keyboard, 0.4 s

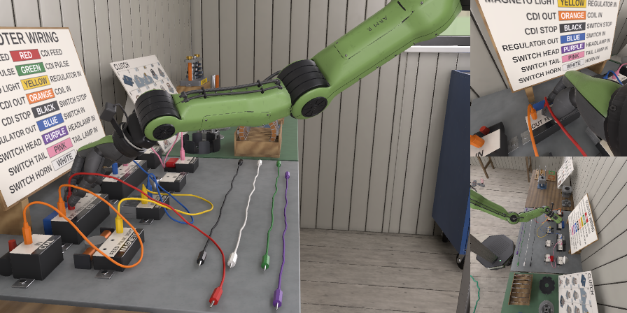R -294 290 741, -45 82 -35, -63 -2 77, 0, tips 16 36 124, 17 56 126, 6 45 63, -10 42 56. Base. Camera 358, 0 28 96, 100 0 0

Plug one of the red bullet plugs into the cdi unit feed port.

> a1 r7
